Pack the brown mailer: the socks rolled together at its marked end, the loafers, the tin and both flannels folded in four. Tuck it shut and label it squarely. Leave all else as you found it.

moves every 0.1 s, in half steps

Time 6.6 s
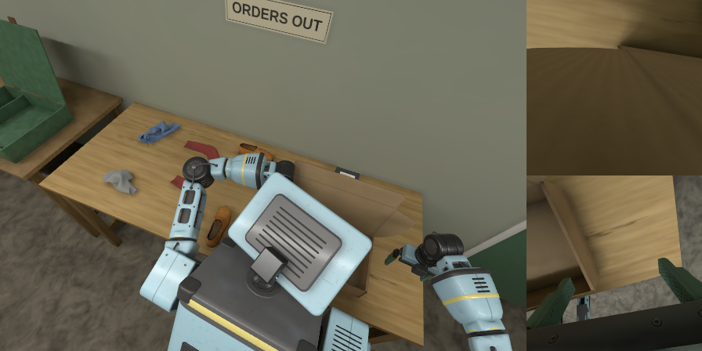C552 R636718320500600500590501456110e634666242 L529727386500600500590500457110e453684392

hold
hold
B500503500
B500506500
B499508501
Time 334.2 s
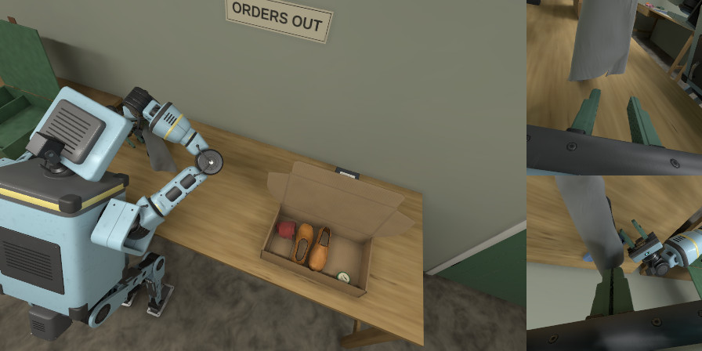C552 R386683454469584545408486463001e460683404 L358737473570530435432500427036e262732459

hold
hold
hold
hold
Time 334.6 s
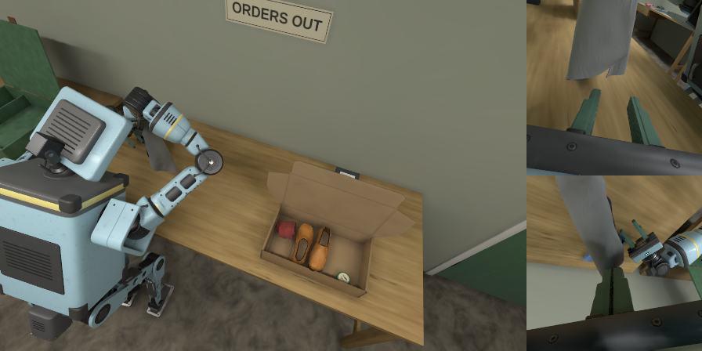C552 R386683454469584545408486463001e460683404 L358737473570531435432500427036e262732459

hold
hold
hold
hold
hold
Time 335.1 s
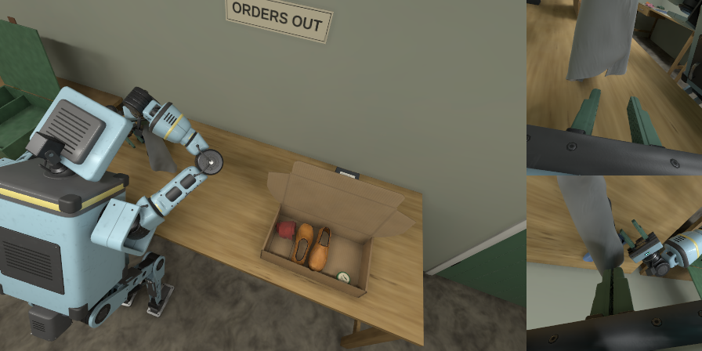C552 R386683454469584545408486463001e460683404 L358737473570531435432500427036e262732459

hold
hold
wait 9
L512510493502506501500
L523518487502510501500e529498507
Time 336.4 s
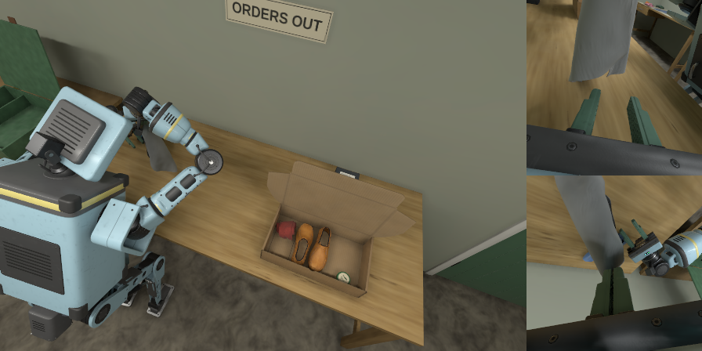C552 R386683454469584545408486463001e460683404 L359738473569531434431500428036e263732460

Re499494497 L530520484501512503500
L529520486502512501500
L527522485500512500500
L525520485500510500500
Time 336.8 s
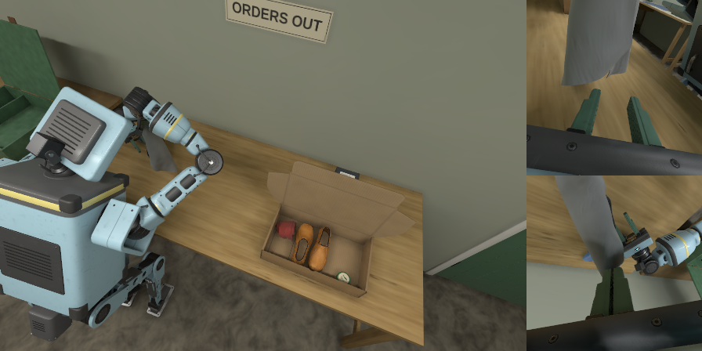C552 R386683454469584545408486463001e460682404 L365742469562532428424500435036e271732461

L516512491502506501500
hold
hold
hold
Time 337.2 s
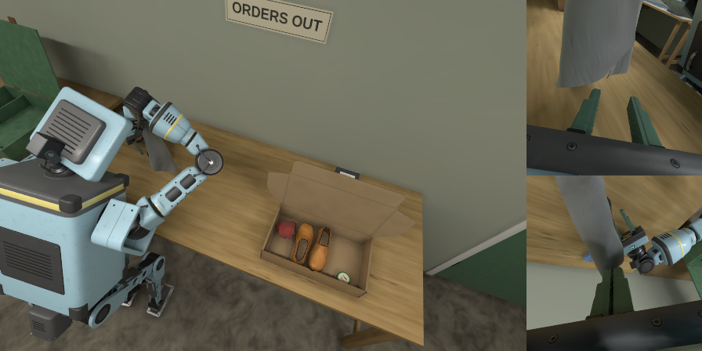C552 R386683454469584545408486463001e460682404 L367744468560533427423500437036e274733461

L510498490498502499500
L521498480497506498500
L526498476497506498500
L525498478498506499500
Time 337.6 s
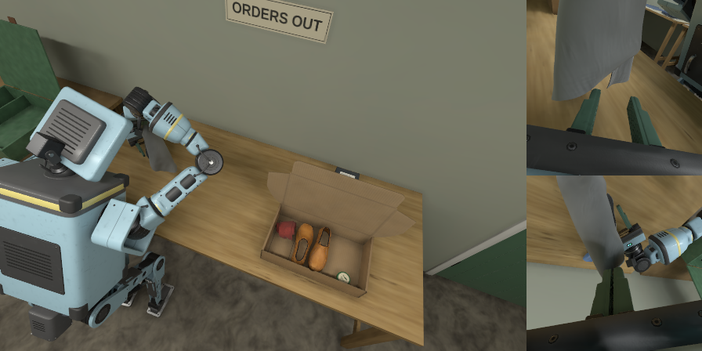C552 R386683454469584545408486463001e460682404 L372743464558531424420500439036e277734461

L522496479498506499500
L521498480498506499500
L513500487
hold
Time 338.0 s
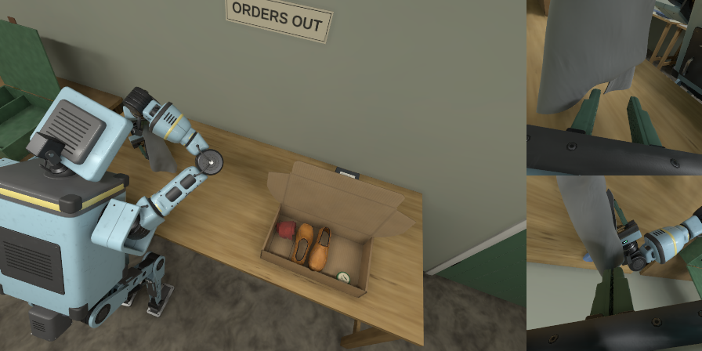C552 R386683454469584545408486463001e460682404 L375743461555530422418500442036e282734460

hold
hold
hold
hold
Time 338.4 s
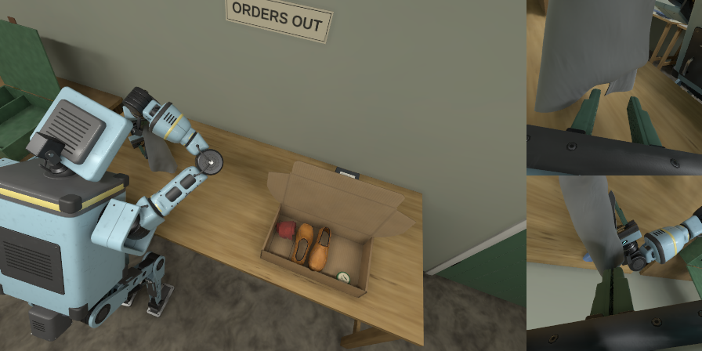C552 R386683454469584545408486463001e460682404 L375743461555530422418500442036e282734460

hold
hold
hold
hold
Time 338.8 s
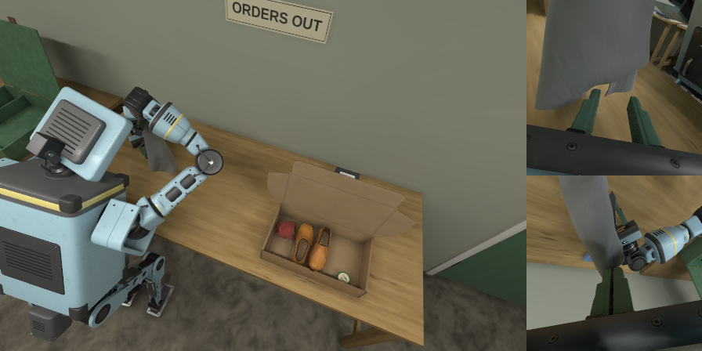C552 R386683454469584545408486463001e460682404 L375743461555530422418500442036e282734460

L507500493e502496501
L515502486e504498501
L517504482e507504497
L516506484498500499500e507506497
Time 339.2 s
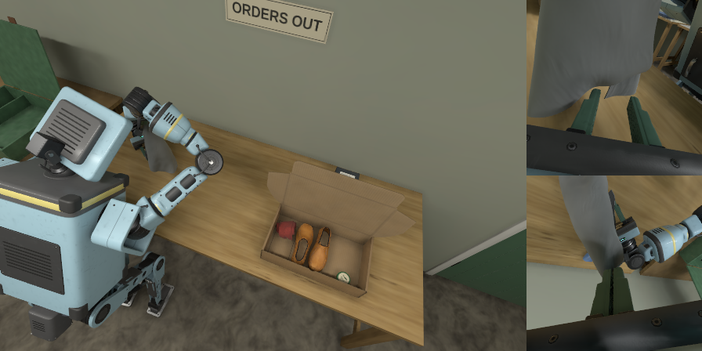C552 R386683454469584545408486463001e460682404 L378744458555530422418500442036e282734460

L516504484
L514504483
L510502490
hold
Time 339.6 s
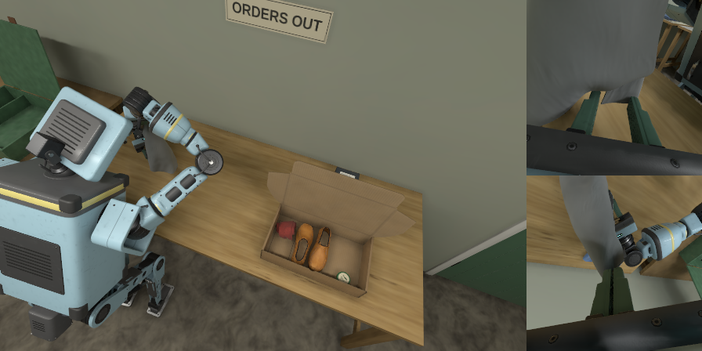C552 R386683454469584545408486463001e460682404 L381744455555529422418500442036e284735460

hold
hold
hold
hold
hold
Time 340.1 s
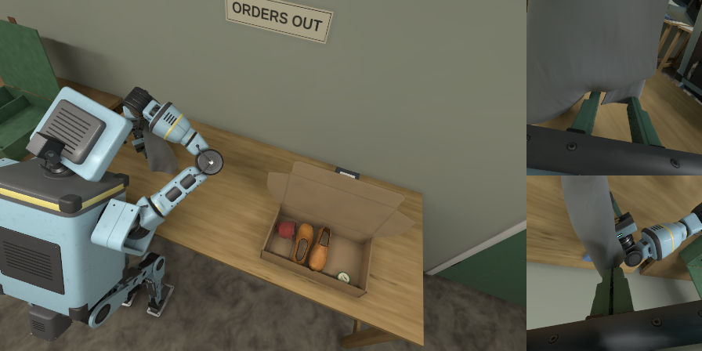C552 R386683454469584545408486463001e460682404 L381744455555529422418500442036e284735460

R500500500500496500500 L498498503500502500500
R500500500500492500500 L494498508
R500500500500490500500 L492496512500504500500
R500500500500488500500 L489494512500506500500
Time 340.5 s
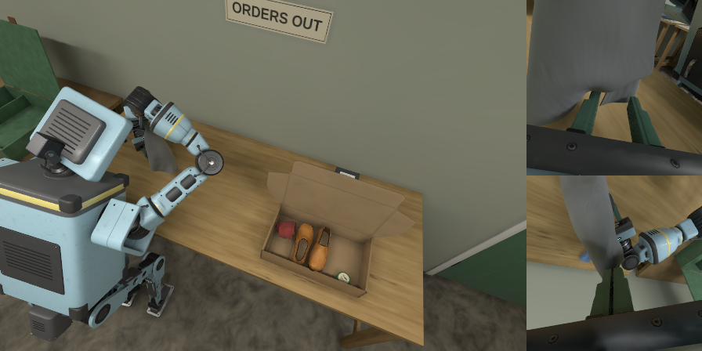C552 R386683454467584543411486457001e460683404 L379744457553529421417500444036e285734460

R500498500500488500500 L489494512500506500500
R500498500500488500500 L489496512500506500500
R498500499500486500500 L490496510500506500500
R498502499500486500500 L490496510502506501500
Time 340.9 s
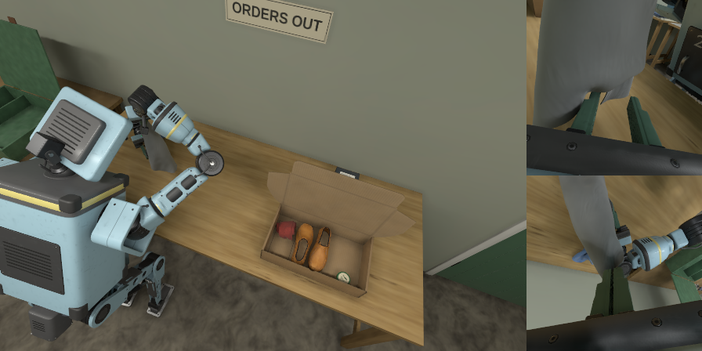C552 R386683454462584539415486449001e461685404 L377743460550529418414500448036e286733461

R500500500500488500500 L493496510502506501500
R500500500500488500500 L493496510502508501500
R500500500500486500500 L493498507502508501500
R500500500500486500500 L494498505502506501500
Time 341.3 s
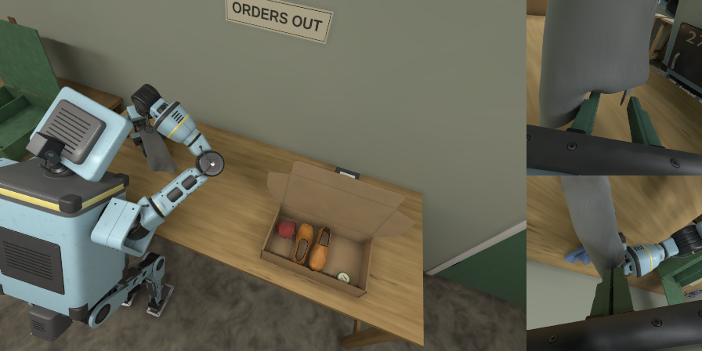C552 R386683454459584535421486440001e460686405 L375742462545531416412500453036e289730461

R498500499500488500500 L494498508500506500500
R498500499500488500500 L494498508500506500500
R500500500500486500500 L495498507502506501500
R501500498500486500500 L494498505502506501500
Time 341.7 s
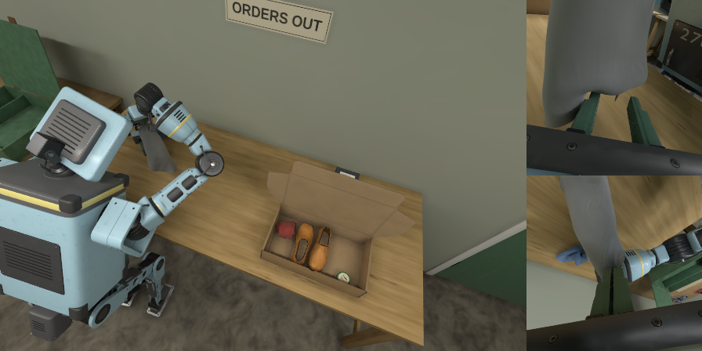C552 R386683454455584531427486433001e460687406 L374741464541531414410500457036e292729461

R501500498500488500500 L494498508502506501500
R500500500500490500500 L495498507503506499500
R500500500500492500500 L497498505
R500500500500494500500 L498500503500502500500
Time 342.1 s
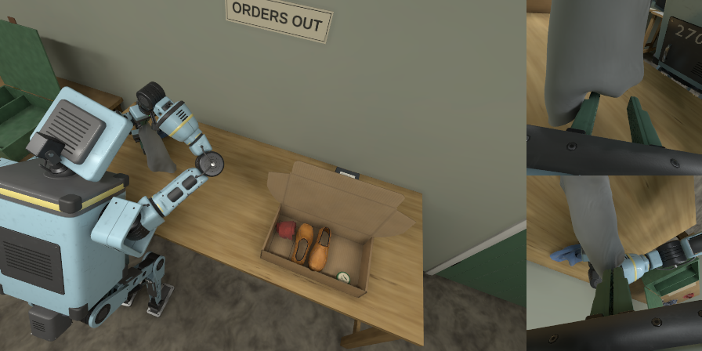C552 R386683454453584528432486428001e460688407 L373741465538532413408500460036e295727461

hold
hold
hold
hold
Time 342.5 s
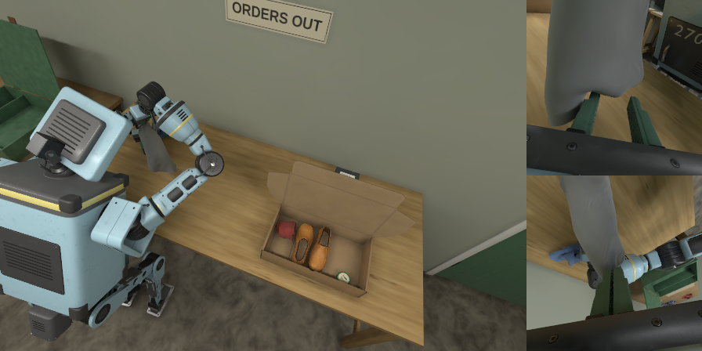C552 R386683454453584528433486427001e460689407 L373741465538532413408500460036e295727461

hold
hold
hold
hold
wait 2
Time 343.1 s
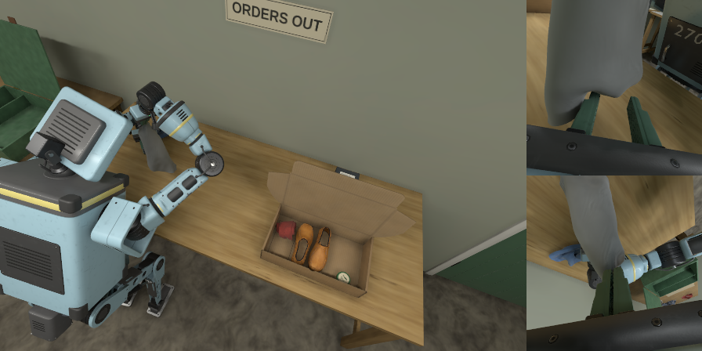C552 R386683454453584528433486427001e460689407 L373741465538532413408500460036e295727461

hold
hold
hold
hold
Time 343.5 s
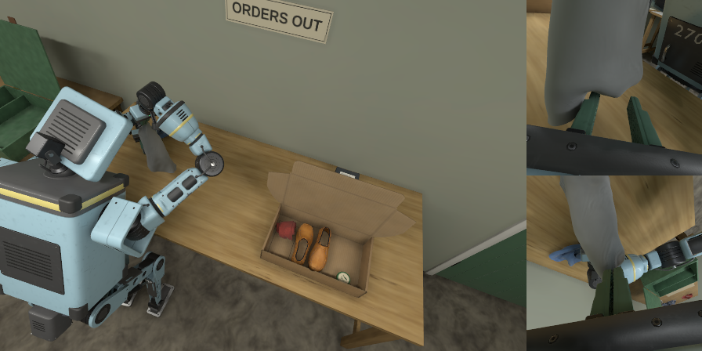C552 R386683454453584528433486427001e460689407 L373741465538532413408500460036e295727461

hold
hold
hold
hold
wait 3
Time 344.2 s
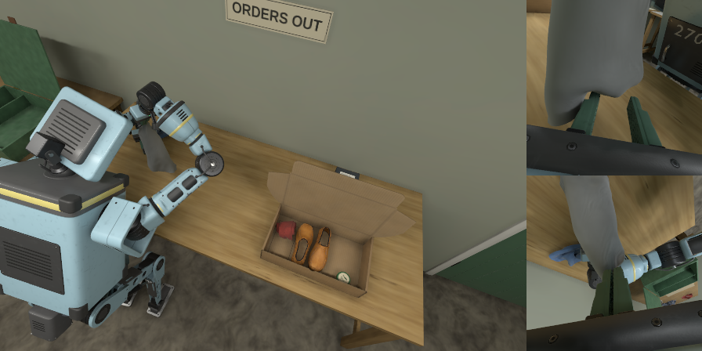C552 R386683454453584528433486427001e460689407 L373741465538532413408500460036e295727461

hold
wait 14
L501504491
L504506483
L505508482
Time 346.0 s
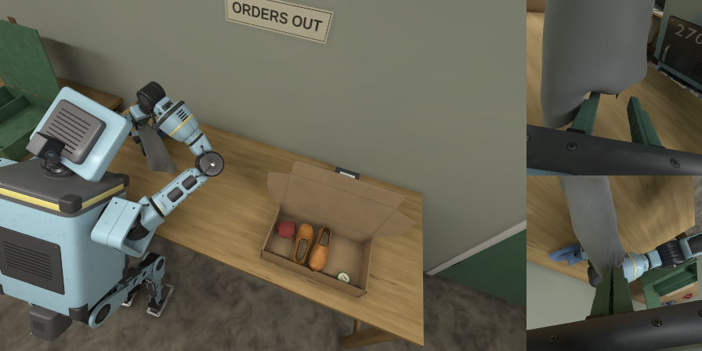C552 R386683454453584528433486427001e460689407 L374742463537532413408500460036e294728461

L505508482
L505508482
L505508482e492502502
Le494498501
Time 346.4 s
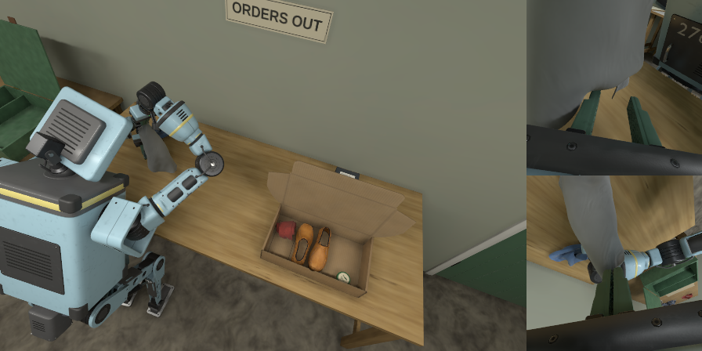C552 R386683454453584528433486427001e460689407 L375744459537532413408500461036e292730461

hold
hold
hold
hold
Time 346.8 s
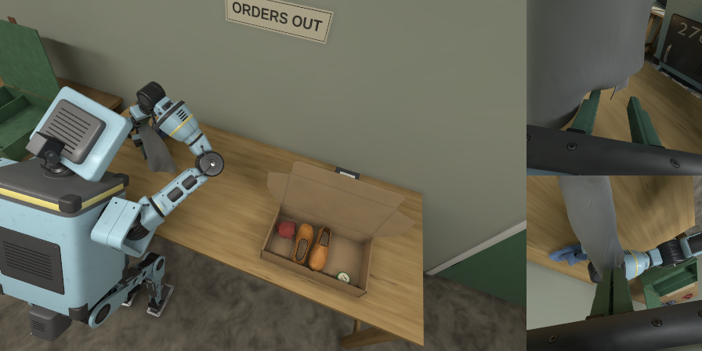C552 R386683454453584528433486427001e460688407 L375744459538532413408500460036e292730461

hold
hold
hold
hold
hold
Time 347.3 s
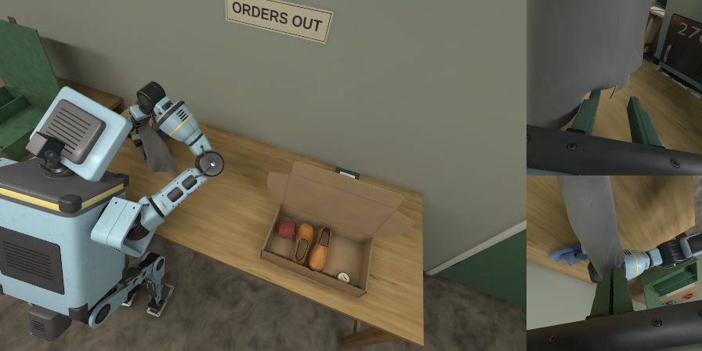C552 R386683454453584528433486427001e460688407 L375744459538532413408500460036e292730461

L503502492
L506504485
L505506482
L505506482
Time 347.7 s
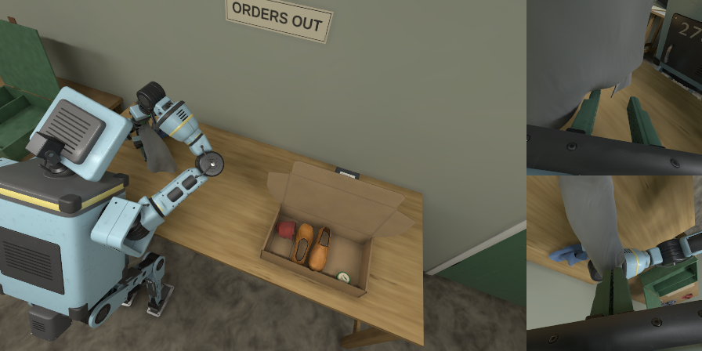C552 R386683454453584528433486427001e460688407 L376745456537532413408500460036e291731461

L505506482
L504504483
L502502489
hold
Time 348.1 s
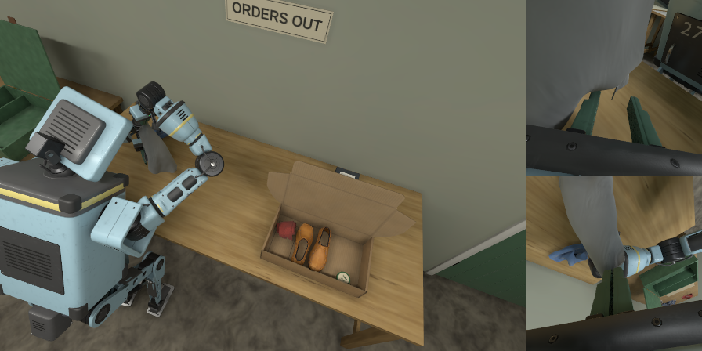C552 R386683454453584528433486427001e460688407 L376746453538532413408500460036e290733460

hold
hold
hold
hold
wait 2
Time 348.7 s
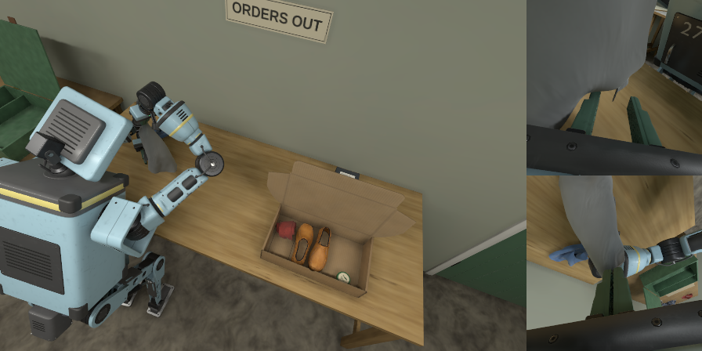C552 R386683454453584528433486427001e460688407 L376746453538532413408500460036e290733460

hold
hold
hold
hold
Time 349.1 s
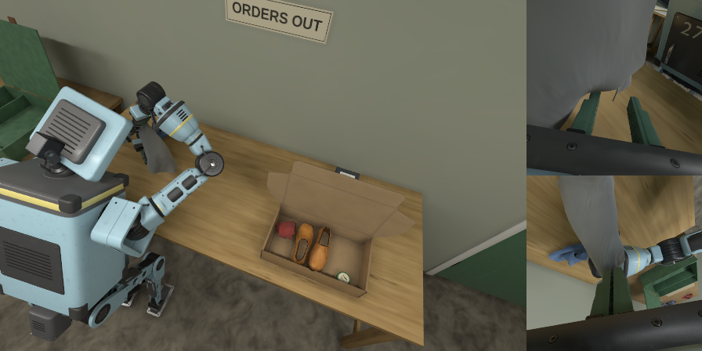C552 R386683454453584528433486427001e460688407 L376746453538532413408500460036e290733460

hold
hold
hold
L502502497498500499500
L503502495496500499500
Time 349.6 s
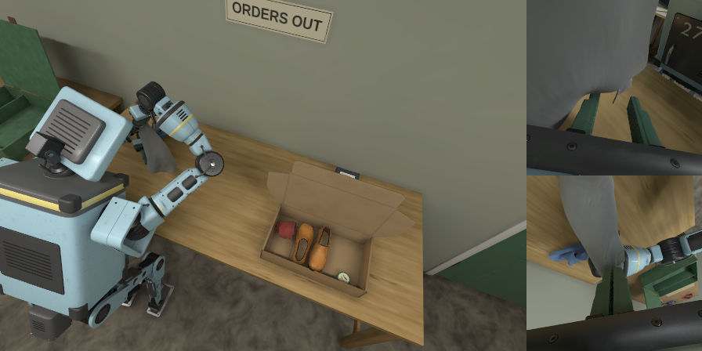C552 R386683454453584528433486427001e460688407 L377746452538532413408500460036e290733460

L503502492492500497500
L504502491489500495500
L504502491489500495500
L503502492492500497500
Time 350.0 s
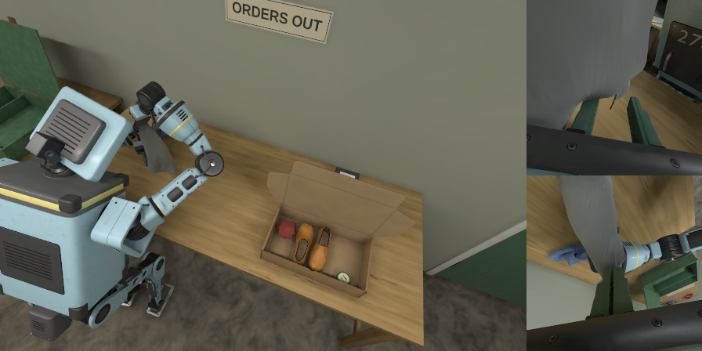C552 R386683454453584528433486427001e460688407 L377746451538524411408500461036e291736459

L502502494494500498500
L502502494494500498500
hold
hold
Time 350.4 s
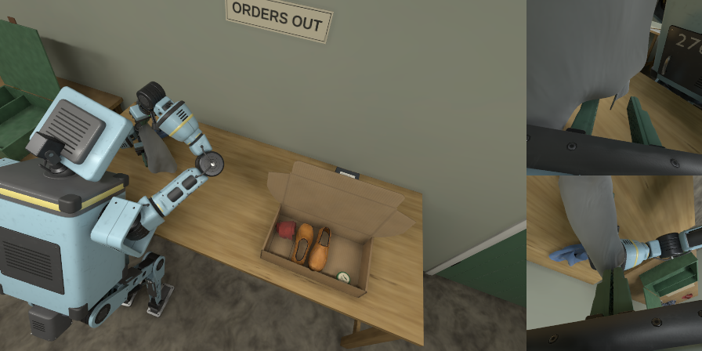C552 R386683454453584528433486427001e460688407 L378746449539520410408500461036e291738458

hold
hold
hold
hold
hold
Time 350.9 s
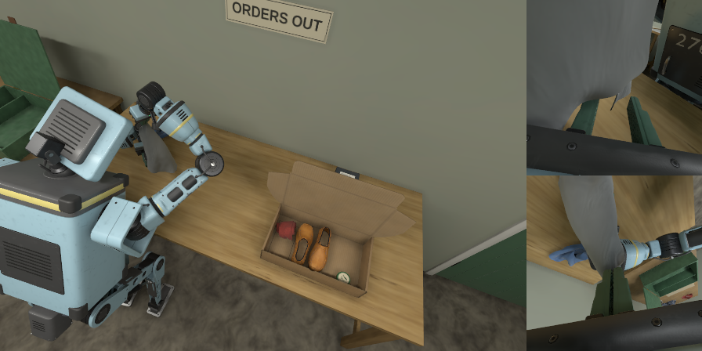C552 R386683454453584528433486427001e460688407 L378746449539521410408500461036e291738458

L500496500
L499494502
L499492502
L499494502
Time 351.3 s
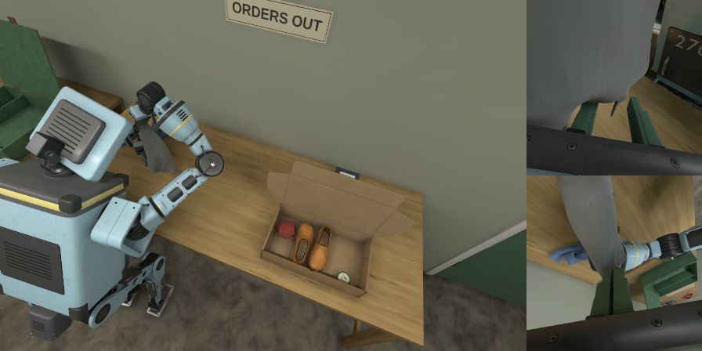C552 R386683454453584528433486427001e460688407 L378745450539521410408500461036e291737458

L499496502
hold
hold
hold
L500500500500500500464
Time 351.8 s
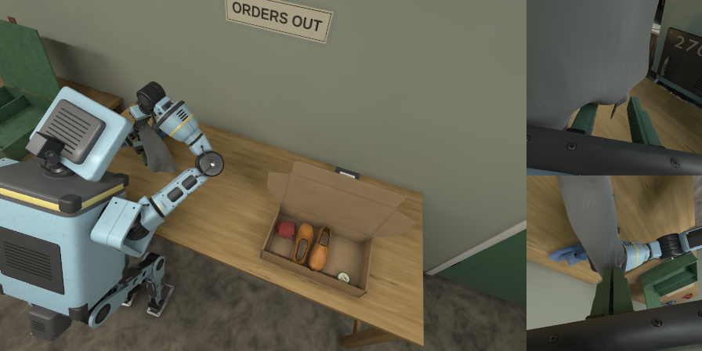C552 R386683454453584528433486427001e460688407 L377745450539521410408500461036e291737458

hold
hold
hold
hold
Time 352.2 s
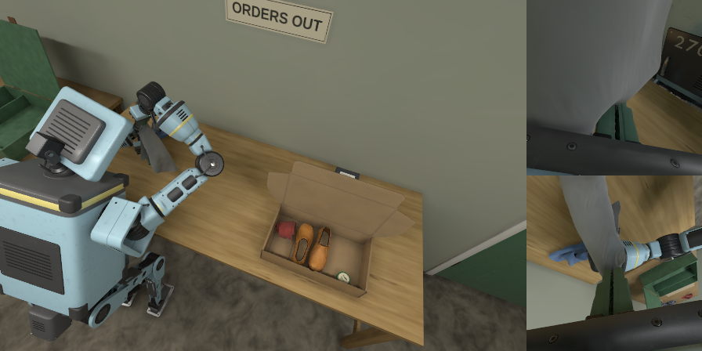C552 R386683454453584528433486427001e460688407 L377745450539521410408500461002e291737458

hold
hold
hold
hold
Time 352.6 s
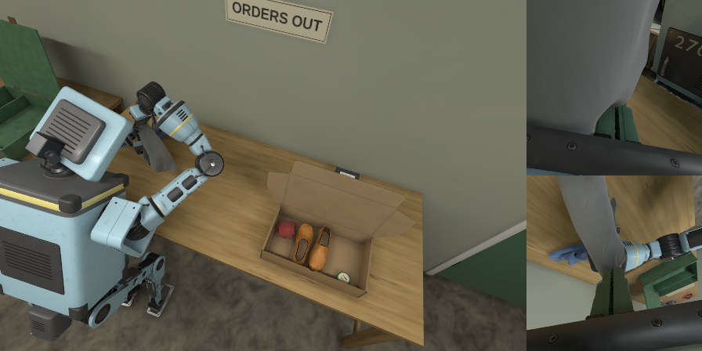C552 R386683454453584528433486427001e460688407 L377745450539521410408500461002e291737458

hold
hold
hold
hold
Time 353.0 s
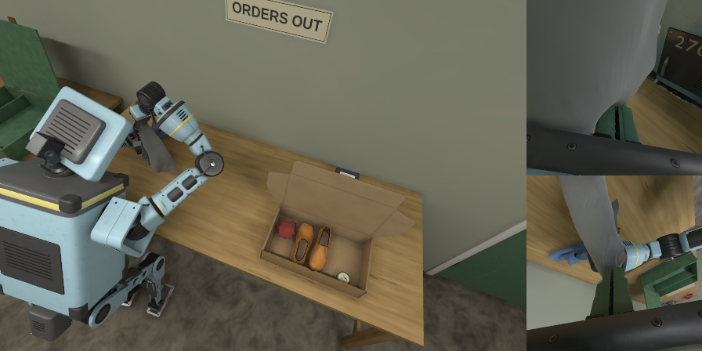C552 R386683454453584528433486427001e460688407 L377745450539521410408500461002e291737458

hold
hold
hold
hold
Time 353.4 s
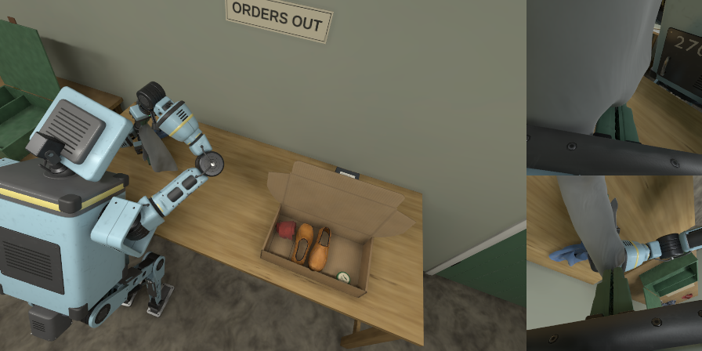C552 R386683454453584528433486427001e460688407 L378745450539521410408500461002e291737458

hold
hold
hold
hold
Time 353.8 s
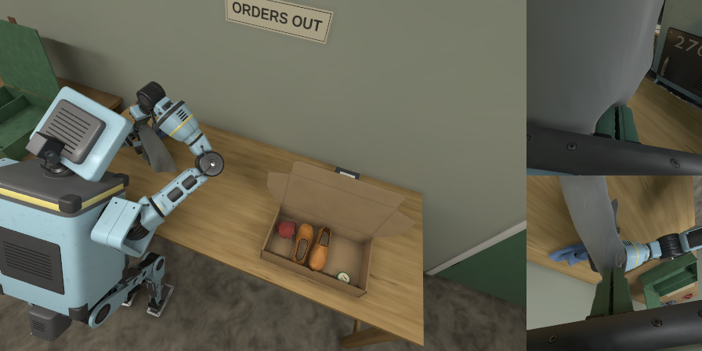C552 R386683454453584528433486427001e460688407 L378745450539521410408500461002e291737458

hold
hold
R501500498497506501500 L496496502502498501500
R504500498496514502500 L491492503505496503500
R505500496495520504500e508490488 L487488505508494506500
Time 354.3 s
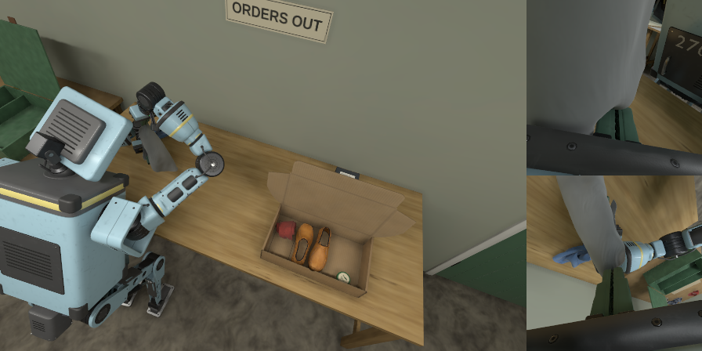C552 R386683453454584529428484433001e460688406 L376744450540524411409499459002e289736459

R508500496492526504500 L487484505508492506500
R509500494492528504500 L486482507508492506500
R509500494492528504500 L486482507510492507500e466478511
R511500495491528506500 L487482505510492507500
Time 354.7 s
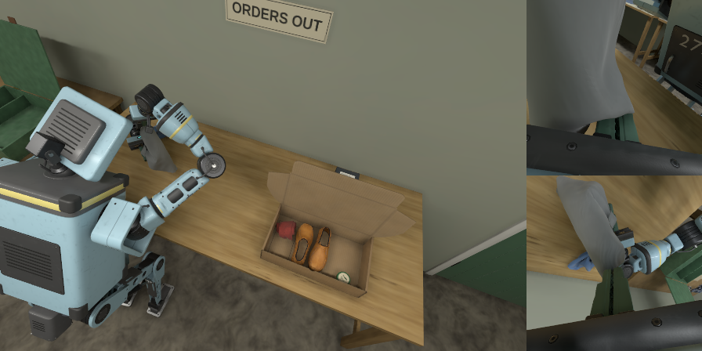C552 R388683452458584533416478451001e462686403 L373740452544532416412498453002e282733461

R511500495491528506500 L487482505507490507500
R509500494492528504500 L488480507507490507500
R508500496492528504500 L488480507510492507500
R508500496492528504500 L488482507510492507500
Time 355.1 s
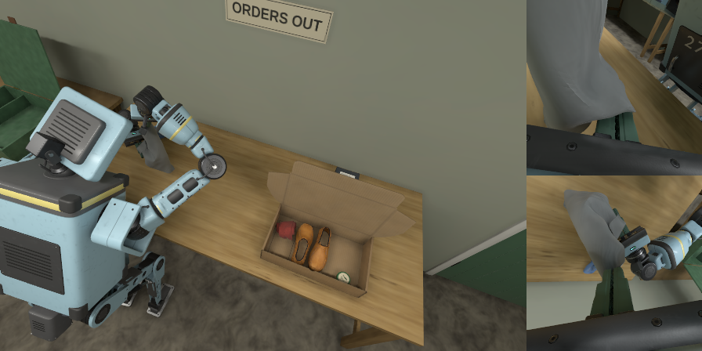C552 R390683451462585537409472471001e463685401 L370735453548540422415497447002e277729462

R511502495492528504500e506488487 L488486507510492507500
R511502495492528504500e506488487 L487488505508492506500
R509500494492528504500e503490492 L487488505507492507500
R508502496492528504500e503490492 L486488507509490508500
